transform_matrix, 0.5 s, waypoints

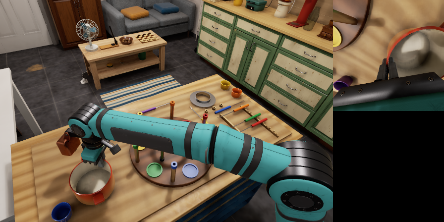R 691 431 70, 0 0 -100, -68 73 0, 5. Camera 223 486 726, 59 -43 -68, -57 -82 3
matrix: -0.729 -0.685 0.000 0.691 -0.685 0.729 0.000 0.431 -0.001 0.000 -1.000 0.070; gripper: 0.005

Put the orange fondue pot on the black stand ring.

matrix: -0.969 -0.248 -0.001 0.660 -0.248 0.969 -0.002 0.346 0.001 -0.002 -1.000 0.192; gripper: 0.000
